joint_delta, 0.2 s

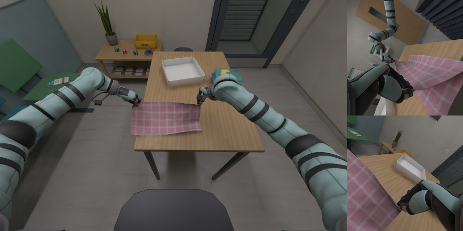R joints 47 39 -38 102 63 -89 78, 546 -123 935, -2 18 -98, 100 7 0, 0, tips 11 33 105, 18 37 104, 3 39 106. L joints 54 51 -46 76 134 -76 -66, 544 179 927, 23 -22 -95, 19 97 -18, 0, tips 11 -30 104, 18 -36 103, 3 -37 105. Torso joints 281. Base. Head 0 48. Camera 117 1 1401, 60 0 -80, 0 -100 0

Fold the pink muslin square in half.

R508484493461492508492500t507536479i497480487m502487492 L505482497467491498483500t503484494i498508496m501505497
